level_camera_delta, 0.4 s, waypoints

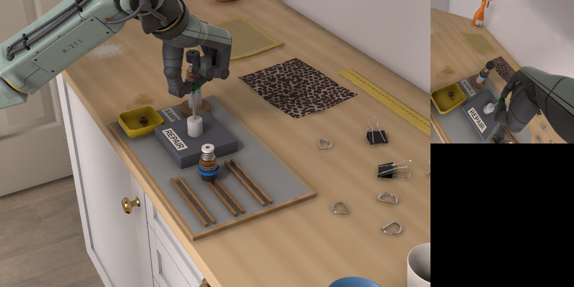R -46 561 985, 0 100 0, 67 0 74, 3, tips 22 39 129, 25 70 130, 8 53 81, -14 50 71. Camera 1582, -1 56 83, 100 2 0

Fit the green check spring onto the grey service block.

R500529500500500500498t500503499i501497498m500500500r500499501
